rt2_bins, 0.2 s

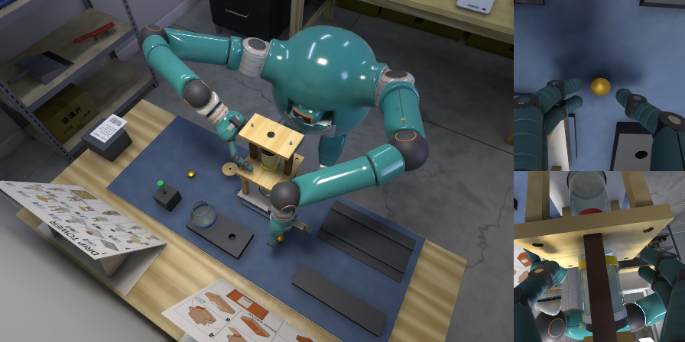R 430 -80 204, 8 76 -64, -98 18 9, 92, tips 0 -55 146, 12 54 146, -12 54 146. L 584 47 55, 1 0 -100, 98 -18 1, 38, tips 0 28 145, 12 -27 147, -12 -27 147. Base. Camera 913 129 943, -48 -22 -85, -37 93 -3

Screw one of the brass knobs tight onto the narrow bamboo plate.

0 128 128 128 128 128 128 69 128 128 128 128 128 128 128 128 128 129 128 119 128 128 128 178 128 128 128 128 128 128 128 128 128 128 128 128
